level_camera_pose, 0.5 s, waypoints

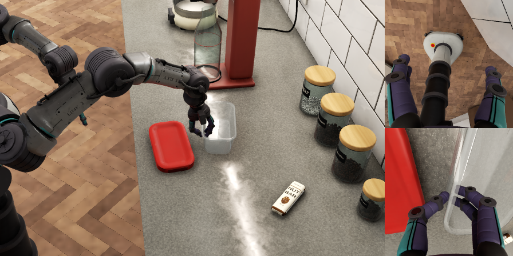R 38 854 980, 17 98 5, 95 -17 27, 2, tips 0 -5 96, 8 11 96, -8 6 97. L -314 851 1046, 0 100 0, 81 0 -59, 83, tips 0 50 96, 8 -49 97, -8 -49 97. Camera 1813, 1 65 76, 100 -1 0
R509714495517598505595483527002t500500500i500500500m500500500 L422713511500600500581500441083t500500500i500500500m500500500

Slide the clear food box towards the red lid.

R511702490519598511596479517022t500488500i500512500m500510500 L421713511
